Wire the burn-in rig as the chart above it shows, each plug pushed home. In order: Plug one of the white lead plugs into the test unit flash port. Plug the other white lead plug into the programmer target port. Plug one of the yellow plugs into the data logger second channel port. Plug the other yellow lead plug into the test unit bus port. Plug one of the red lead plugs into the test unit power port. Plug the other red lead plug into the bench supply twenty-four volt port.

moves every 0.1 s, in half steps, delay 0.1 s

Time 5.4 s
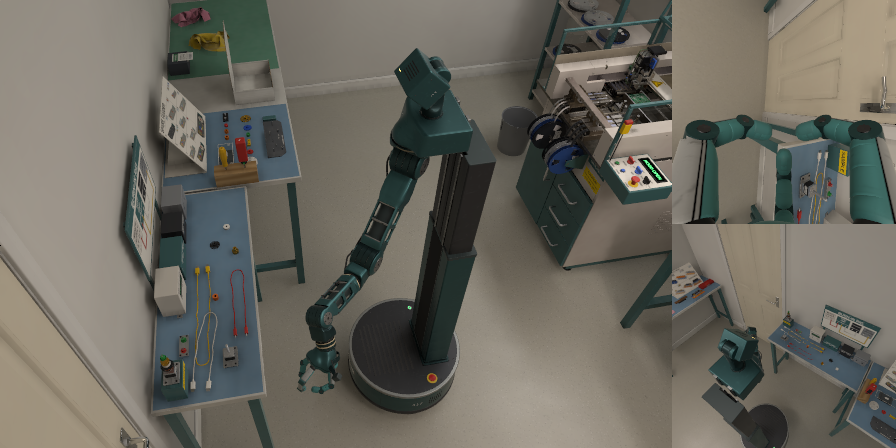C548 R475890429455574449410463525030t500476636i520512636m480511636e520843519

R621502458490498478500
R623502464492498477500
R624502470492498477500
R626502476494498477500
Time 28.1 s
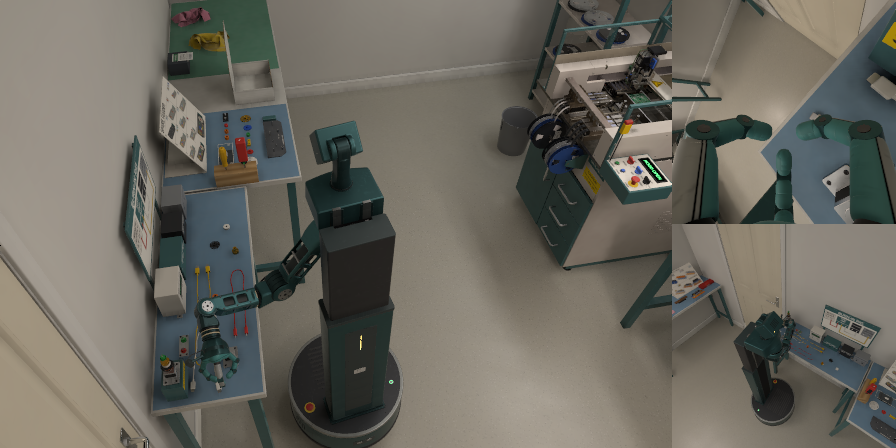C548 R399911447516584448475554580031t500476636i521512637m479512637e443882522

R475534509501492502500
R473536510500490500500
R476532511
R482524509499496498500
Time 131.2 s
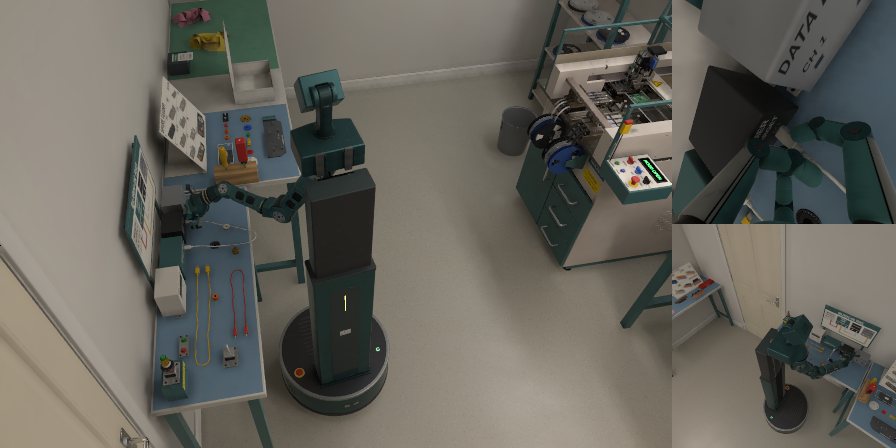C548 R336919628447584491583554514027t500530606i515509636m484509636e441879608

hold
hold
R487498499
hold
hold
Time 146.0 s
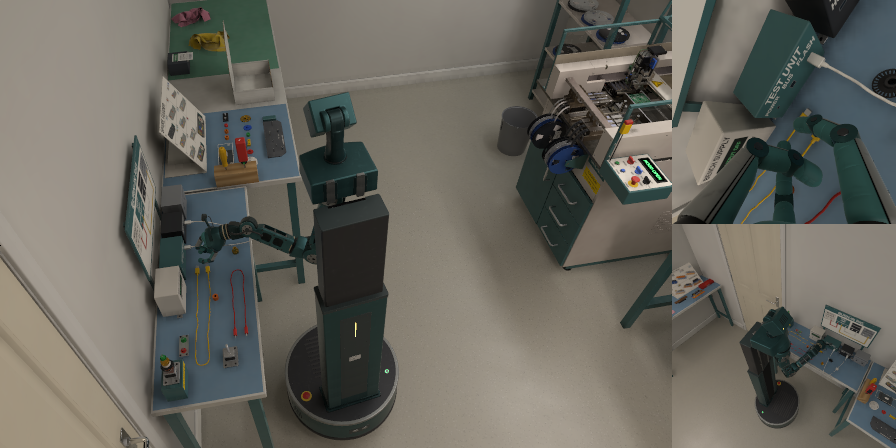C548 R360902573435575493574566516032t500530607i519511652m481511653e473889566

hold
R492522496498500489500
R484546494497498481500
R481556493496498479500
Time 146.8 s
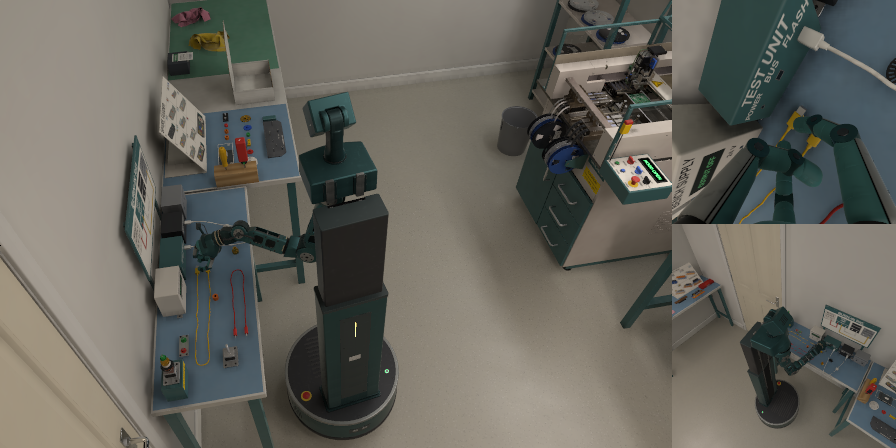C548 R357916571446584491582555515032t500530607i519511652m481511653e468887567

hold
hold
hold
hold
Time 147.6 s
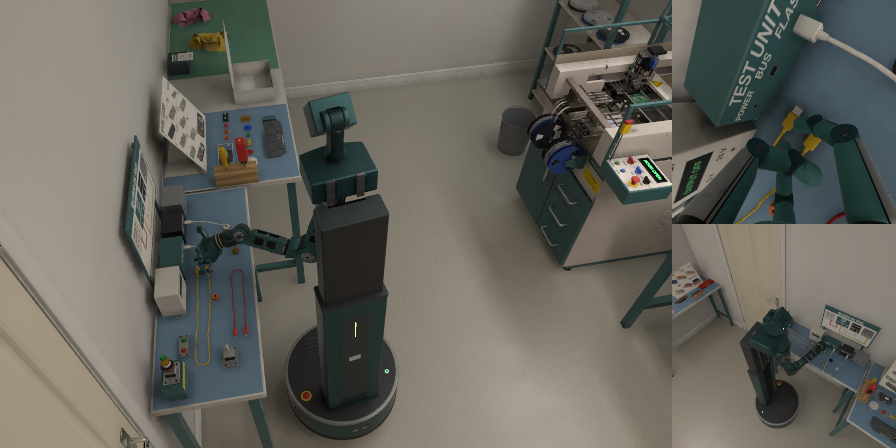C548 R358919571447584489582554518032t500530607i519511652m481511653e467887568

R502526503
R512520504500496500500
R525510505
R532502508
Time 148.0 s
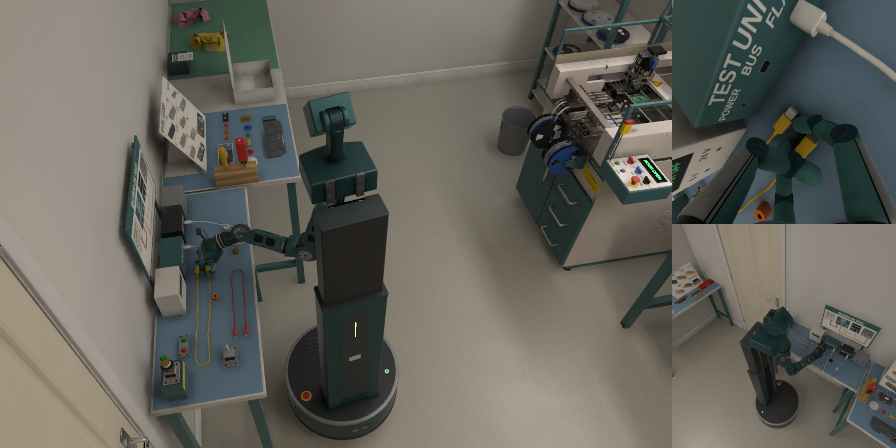C548 R359924572448584485581554523032t500530607i519511652m481511653e468887568

R533498509
R522484507
R508474502
R500478500
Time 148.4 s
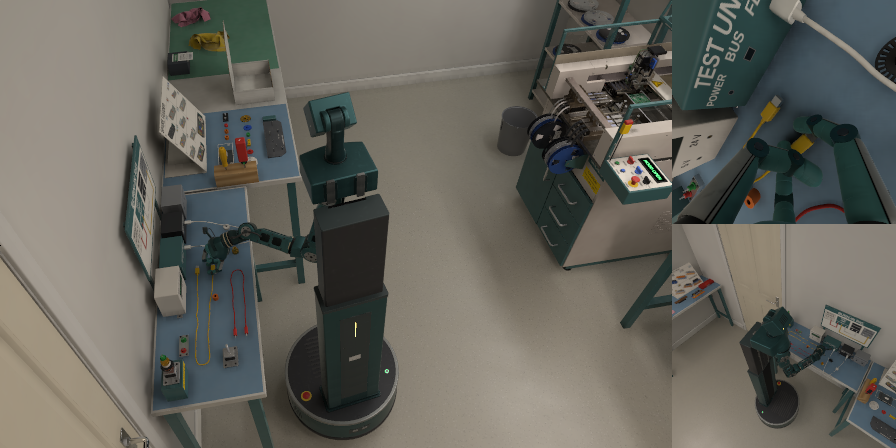C548 R364922573448584485581554523032t500530607i519511652m481511653e472888568

hold
R498498501
hold
hold
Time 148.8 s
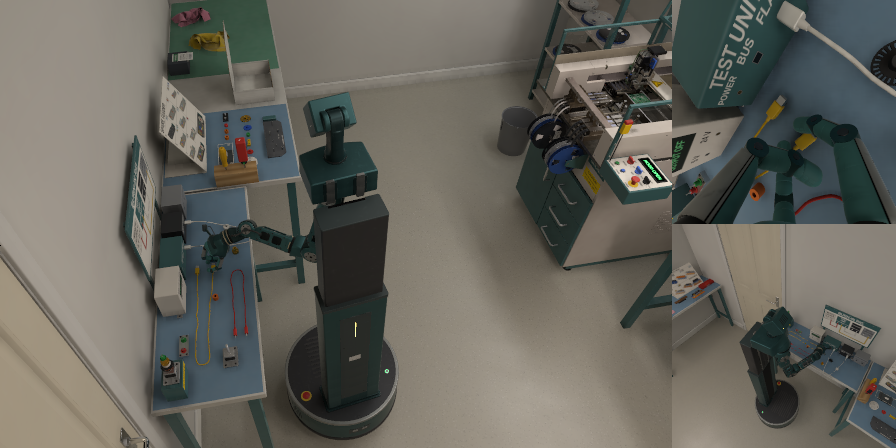C548 R364920573448584485581554523032t500530607i519511652m481511653e472888568

hold
R502492499496508512500t500477519i502501485m498501484
R504482499492518527500t500449531
R509474499487530538500i502501487
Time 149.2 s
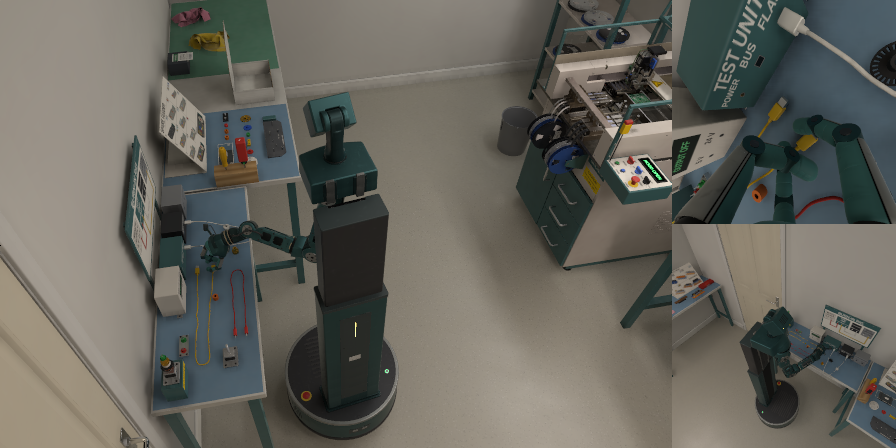C548 R364918573440579486577562516018t500510624i518510641m482510641e476889567

R512464499484540542500t500468513
R512462499483546543500t500487503
R510462501482548541500
R508468502482546538500
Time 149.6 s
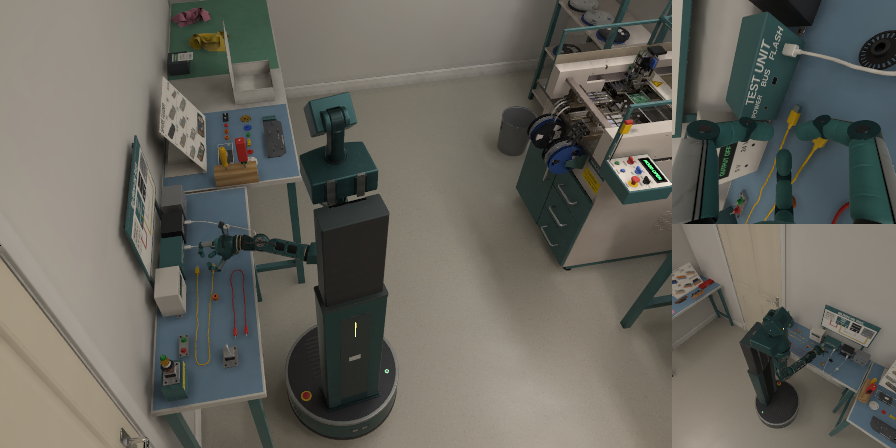C548 R366910574418557500556582486030t500477638i520511637m479512637e489890563

R506470498481544537500t500500499
R503486498482544531500t500500499
R504508499479550519500
R503524501477556506500
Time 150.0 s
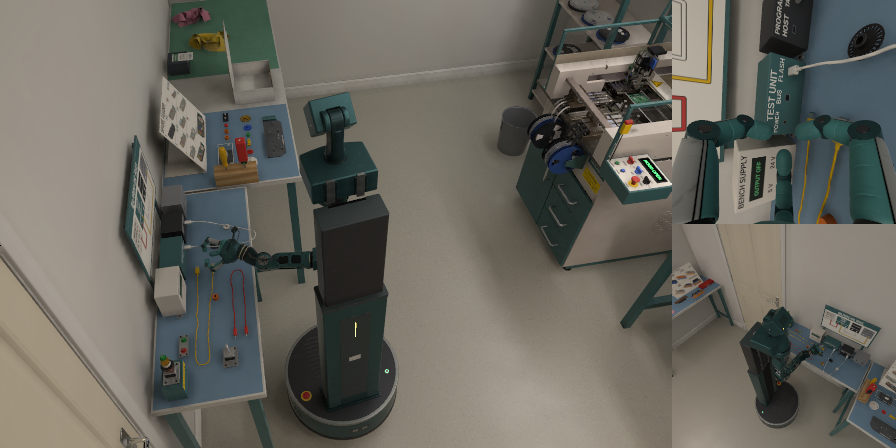C548 R367907574411540522529587460030t500477637i520512637m479512637e488890563

R503536501477560494500
R501538502477562484500
R500534500476562478500
R500526500476560471500
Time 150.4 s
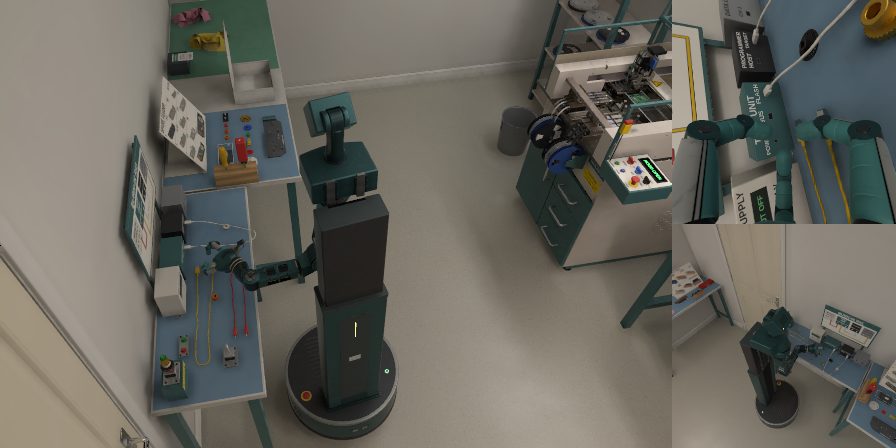C548 R368914575431553549514577437030t500476637i520512637m479512637e472888557

R498522501478558464500
R497520499482554459500
R496518501483548456500
R497514502485534459500
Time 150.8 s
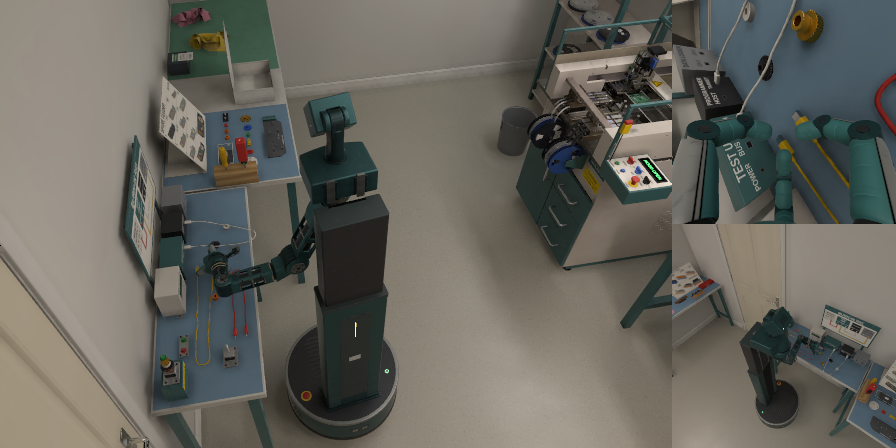C548 R368920575470574560506564424030t500476637i520512637m479512637e448878548

R499510503488522464500
R502508503492514474500
R501504502494508484500
hold
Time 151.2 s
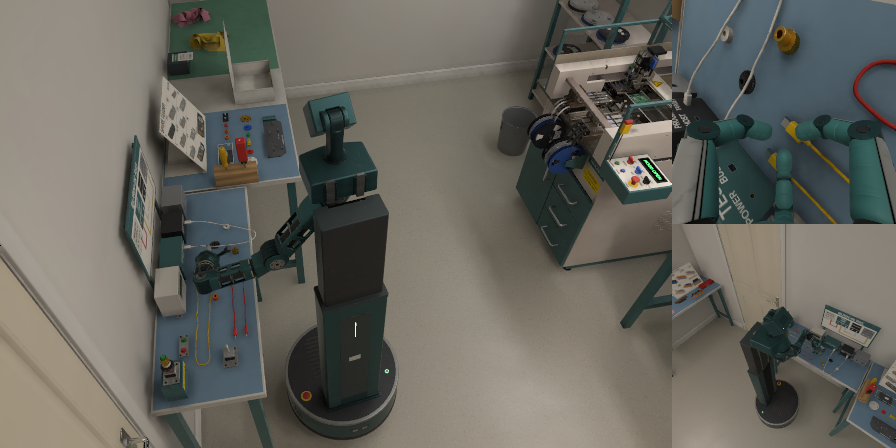C548 R369922575492581558509558419030t500476637i520512637m479512637e436870547

R500500500498500497500
hold
hold
hold
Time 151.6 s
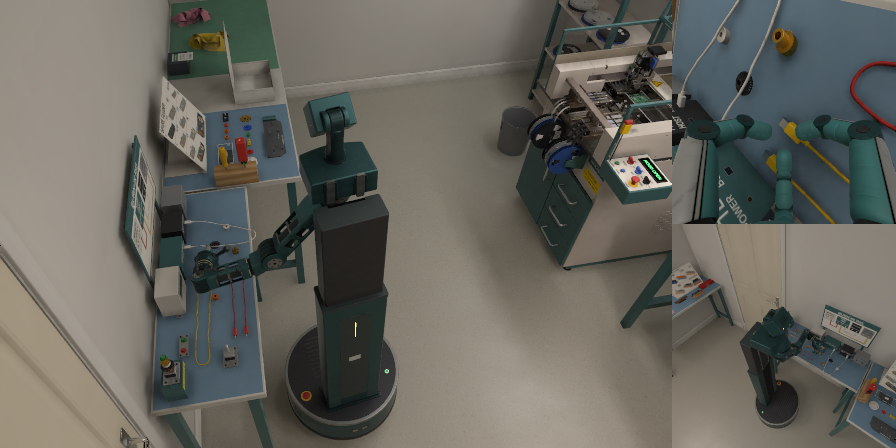C548 R369922575494582557510557418030t500476637i520512637m479512637e436870547

R501516502501498502500
R503532501
R503532501
R500520500
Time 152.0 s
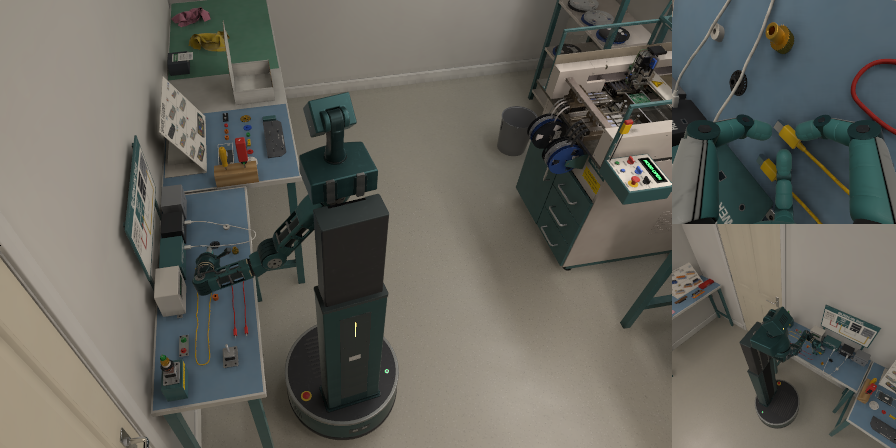C548 R370927575493582557510558419030t500476637i520512637m479512637e435869546

R500510500
hold
hold
Rt500503500i498499501m502499500
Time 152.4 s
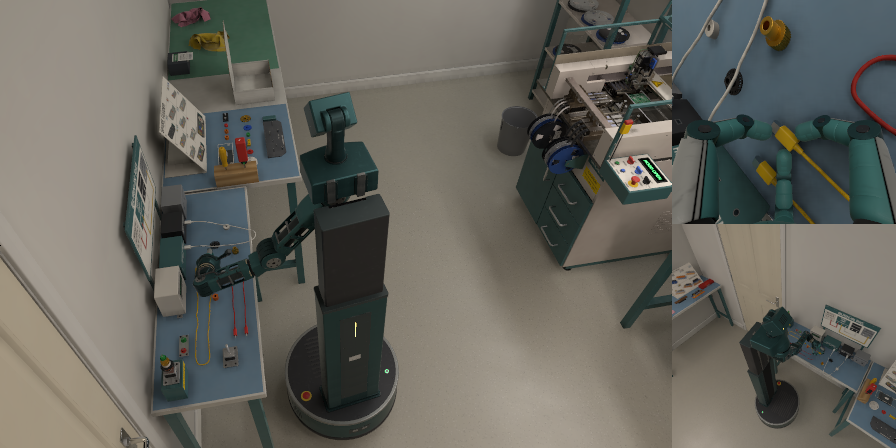C548 R369927575493582557510557419030t500476637i519511636m480512636e435869546

Rt500505499i496498500m504498500
Rt500505500
Rt500504500i496498500m504498500
Rt500503500i496498500m504498500
Rt500504500i496498500m504498500
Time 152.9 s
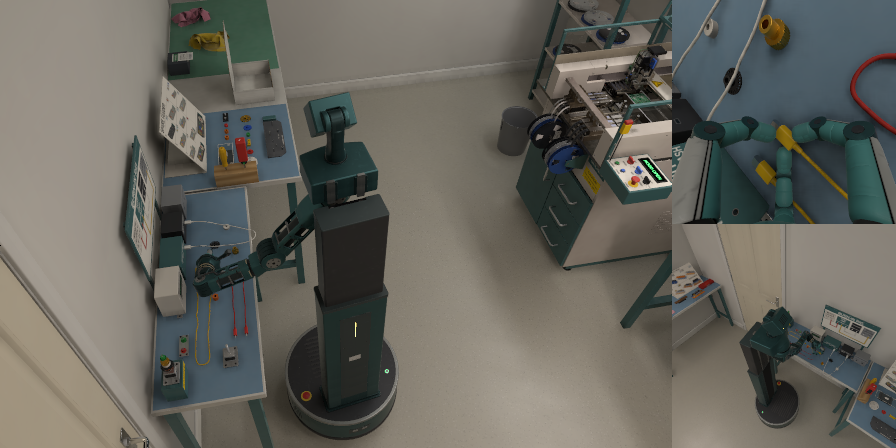C548 R369927575493582557510557419020t500482637i515509636m484510636e435869546

Rt500504500i501500500m500500501
Rt500504500m499500500
Rt500504500
Rt500504500
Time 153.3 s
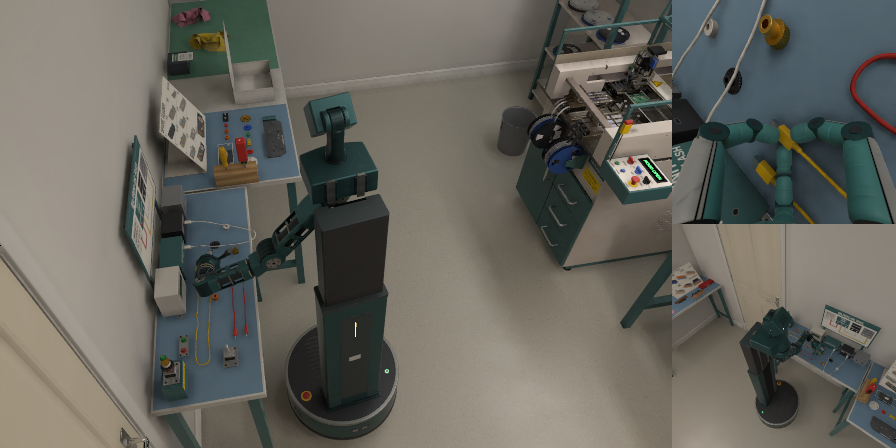C548 R369927575492582557510557419016t500487637i515509636m484509637e435869546

Rt500504500
Rt500504500
Rt500500499m501500499
R501504502500500500500t500502498i496498498m505497497
Rt500502498i495497498m506497497
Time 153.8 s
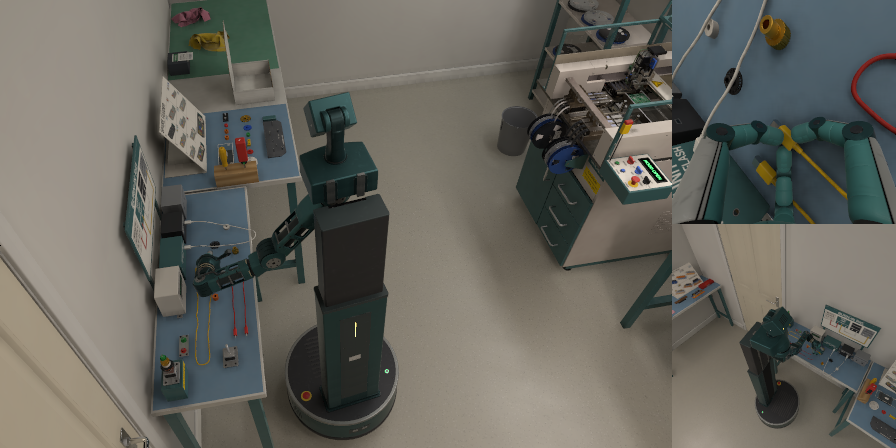C548 R369927575492582557510558419014t500490636i515509636m484509636e435869546

Rt500503498
Ri495497497m506497497
Rt500502499i494497496m507496496
Rt500502499i493496496
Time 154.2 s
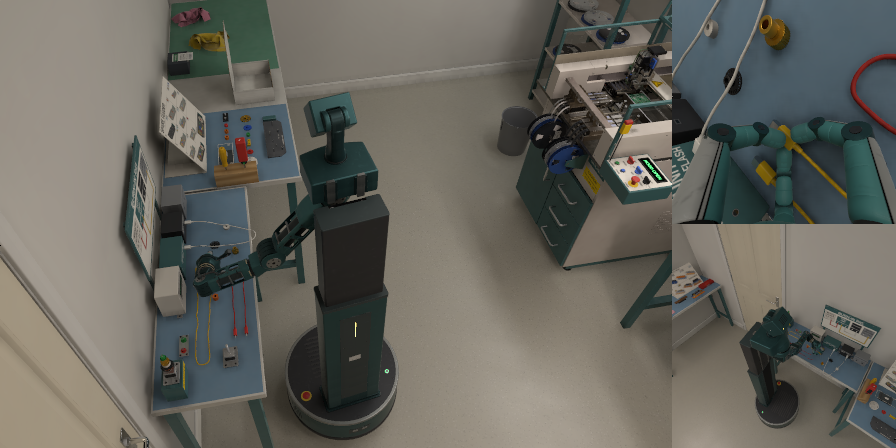C548 R369927575493582557510557419011t500494633i515509636m485509636e435869546

Ri493496495m508495495
Rt500502499i492495495
Ri491495494m509495494
Rt500502499i490494494m510494493
Ri490494493m511494493
Rt500502499i489494492m512493492
Ri488493492
Rt500502499i487493491m513493491
Ri487493490m514492490
Ri486492489m515492489
Rt500502499i485492489m515492488
Ri484492488m516492488
Ri484492487m517491487
Ri483491486m518491486
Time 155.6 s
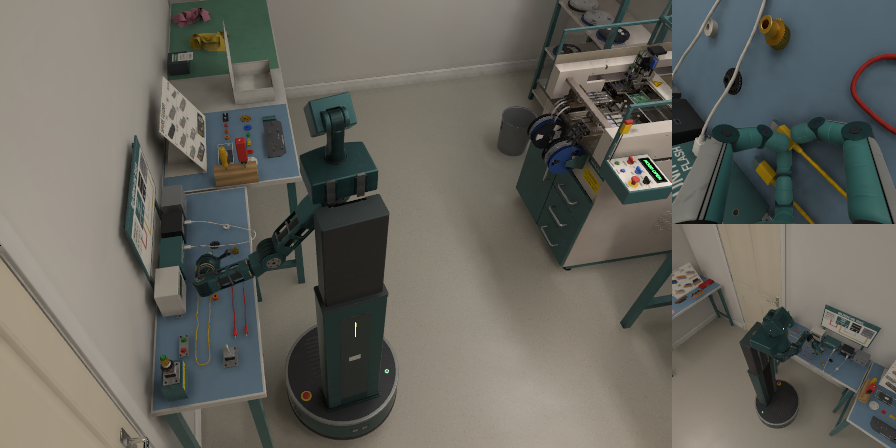C548 R369927575493582557510557419008t500498631i515509636m485509636e435869546

Ri482491486m518491486
Rt500502500i481491485m519491485
Ri481491484m520490484
Rt500502499i480490483m520490483
Ri479490482m521490482
Rt500503499i479490482m522490481
Ri478490481m522489481
Ri477489480m523489480
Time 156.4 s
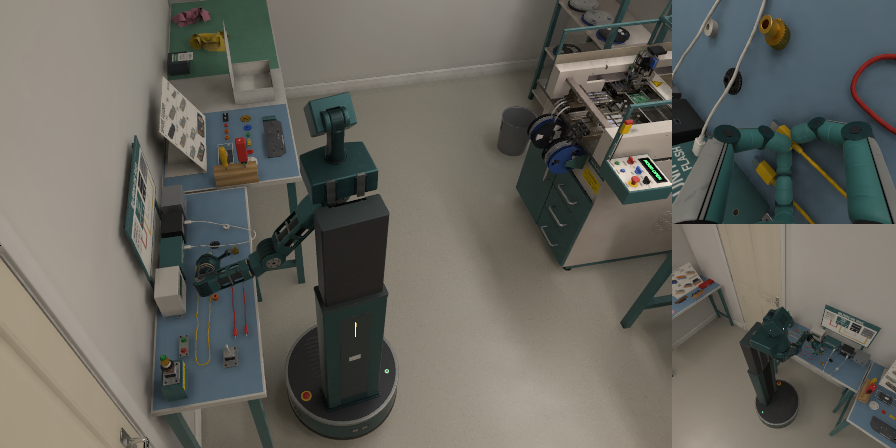C548 R369927575493582557510557419007t500499630i515509636m485509636e435869546

Ri477489479m524489479
Ri476489479m524489478
Ri475489478m525489477
Ri475489477m525489476
Rt500502501i474489476m526488476
Ri474488475m527488475
Ri473488474m527488474
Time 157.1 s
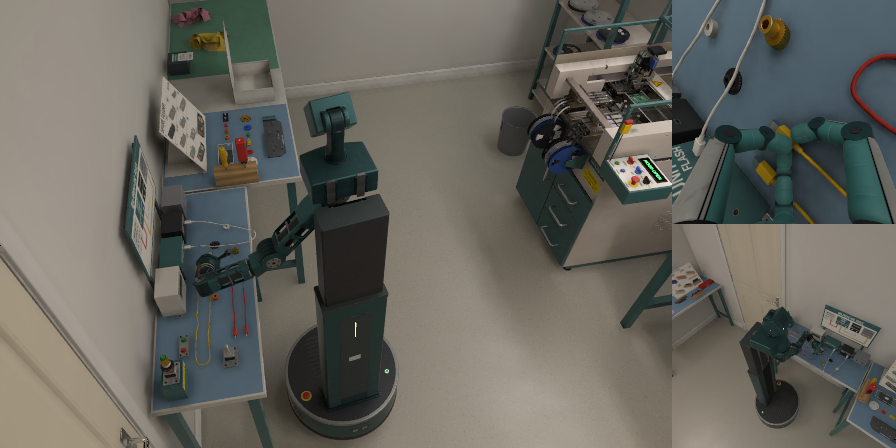C548 R369927575493582557510557419007t500500630i515509636m485509636e435869546

Ri473488473m528488473
Ri472488472m528488472
Ri472487471m529487471
Rt500503501i471487470m529487470
Ri471487469m530487468
Ri470487468m530487467
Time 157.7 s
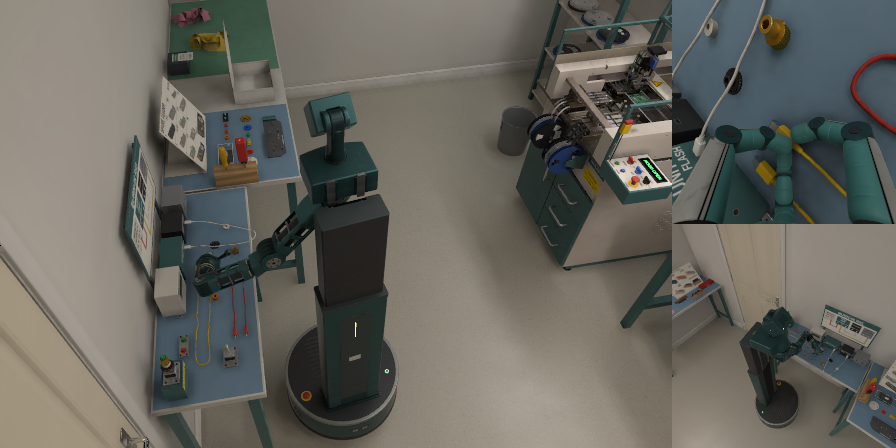C548 R369927575492582557510557419008t500502629i515509636m485509636e435869546

Rt500500503i471487469m530487468
Ri469486466m531486465
Ri469486465m531486464
Ri469486465m532486463
Rt500499504i469487466m532486463
Ri469487465m532486463
Ri469487465m532486463
Rt500498505i469487465m532486463
Ri469487464m532487462
Rt500497506i469487464m532487462
Ri469487464m532487462
Rt500496507i469487464m532487462
Ri469487464m532487462
Ri469487463m532487461
Ri469487463m532487461
Ri469488463m532487461
Ri468488463m532487462
Rt500502504i470486463m531485462
Rt500521483
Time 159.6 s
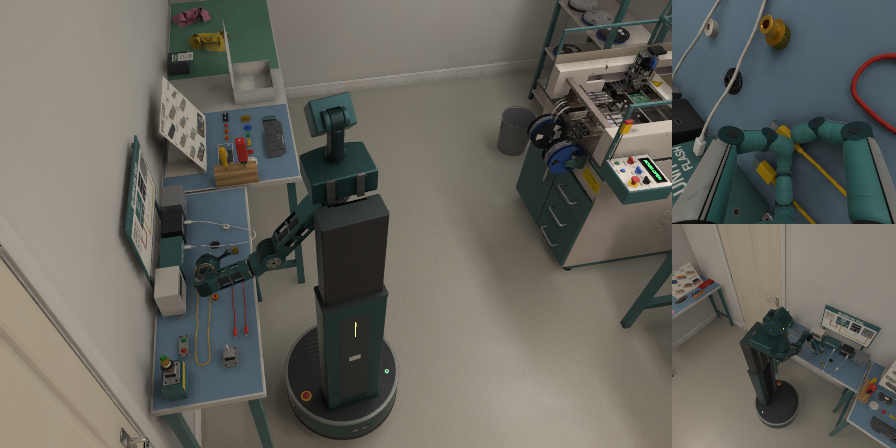C548 R369927575492582557510557419009t500503629i515509636m485509636e435869546

hold
Rt500516485
hold
hold
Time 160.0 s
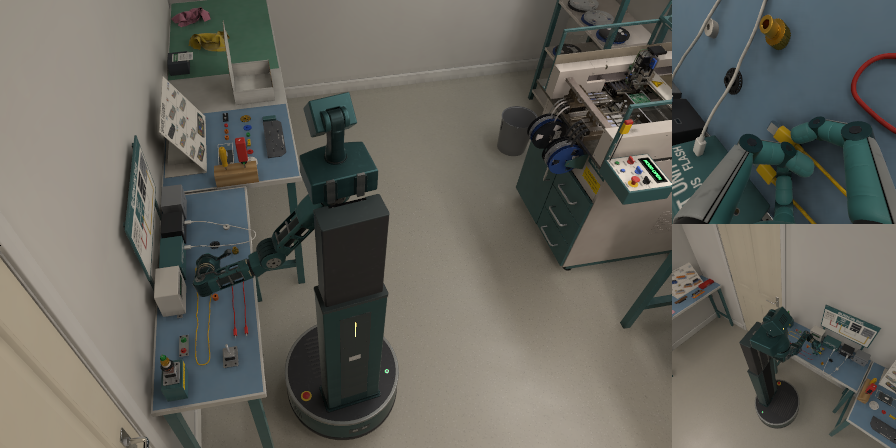C548 R369927575492582557510557419023t500524612i515509635m484509636e435869546

hold
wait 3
R501488502
R500466500503500501500
R494432492510502508500
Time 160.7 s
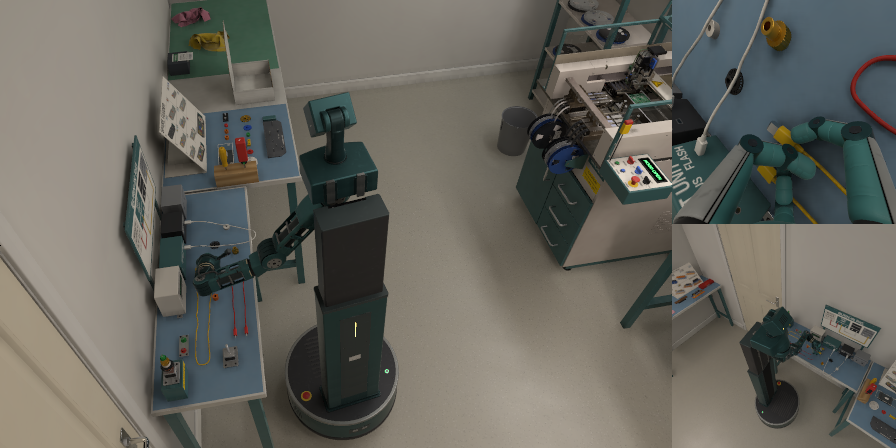C548 R369924575492582557510558419023t500524612i515509635m484509636e436870547

R492406481519502514500
R488388472525504519500
R485382469530504523500
R483380463531502525500
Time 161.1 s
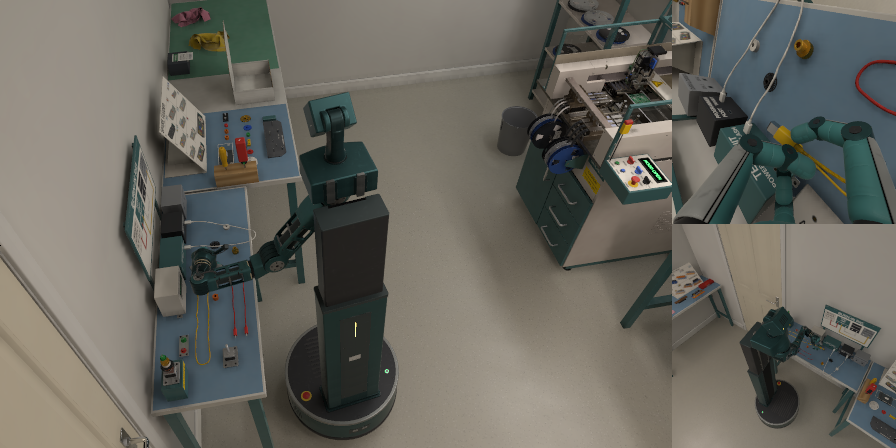C548 R367902571484570570500570429023t500524612i515509635m484509636e437869542

R486382461531500525500
R492382455533496524500
R498384451533490521500
R504386445535486517500
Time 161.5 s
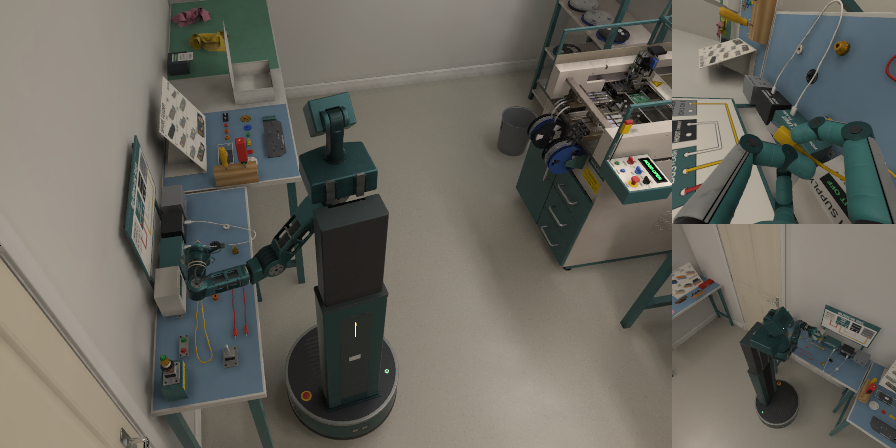C548 R364877562471549582488583446023t500524612i515509635m484509636e437867536

R507388442539484512500
R509388441543484510500
R507390442545488506500
R506390441547492502500
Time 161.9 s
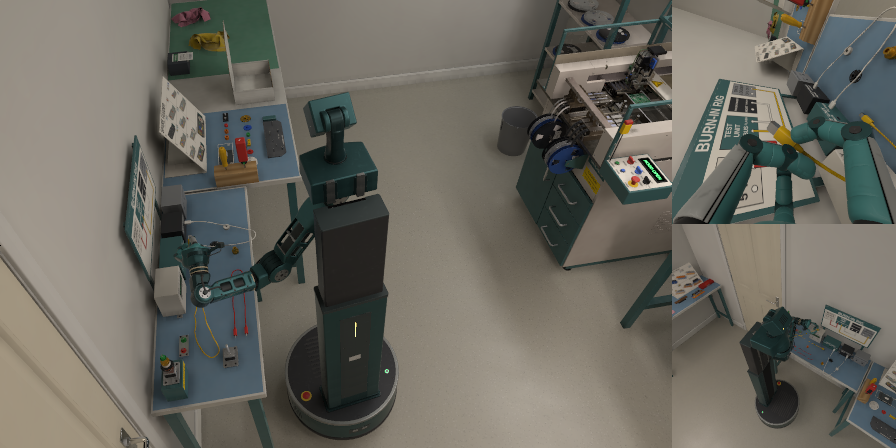C548 R366853550459522589486595470023t500524612i515509635m484509636e441867530

R505390442549498501500
R503388450547502502500
R500384460541504504500
R496380476533504507500
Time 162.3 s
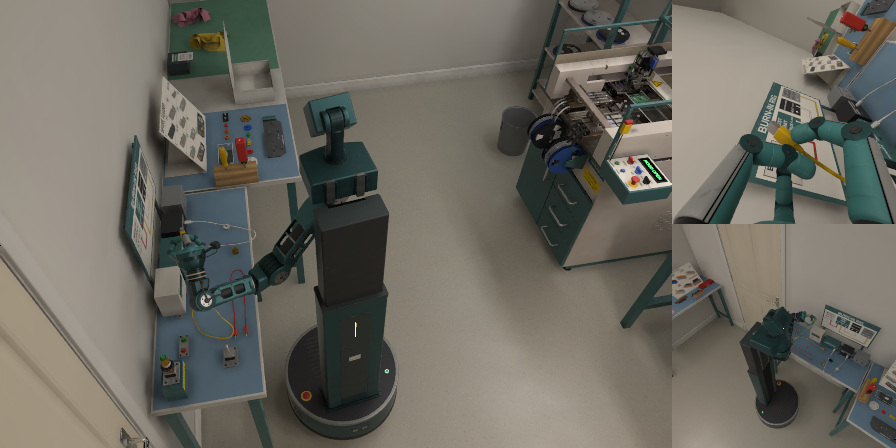C548 R366828539460492591485599502023t500524612i515509635m484509636e439863526

R493376490525504509500
R491376504519504511500
R487374513515504512500
R487376516514506510500
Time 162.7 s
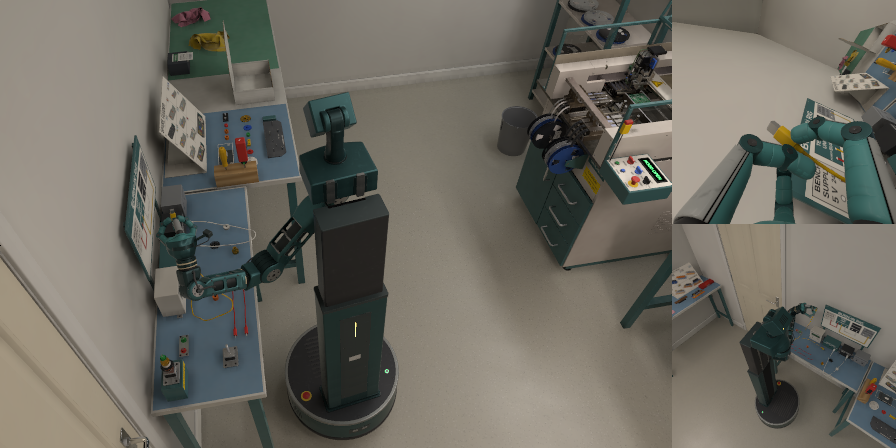C548 R365802539464476590478596517023t500524612i515509635m484509636e433856524

R487374516514506507500
R487376516517506503500
R488374518518508502500
R487376521518508502500
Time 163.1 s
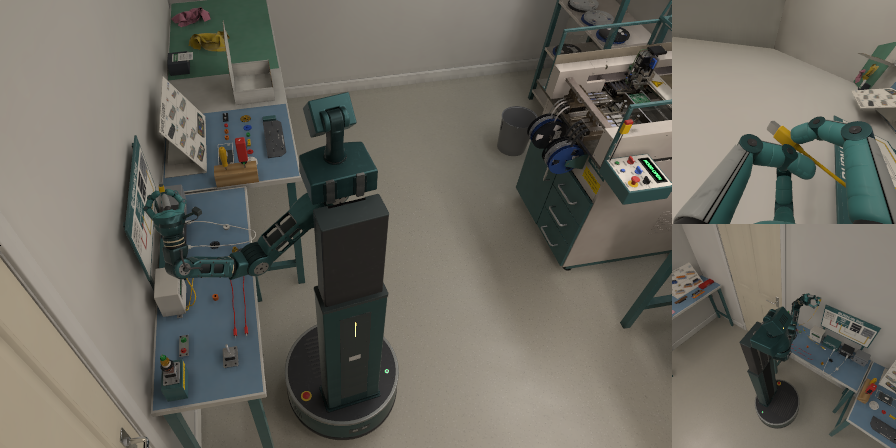C548 R362775542470465589476593529023t500524612i515509635m484509636e424845525

R487378523518506502500
R488388529516502502500
R490400535513496501500
R494408545511492502500
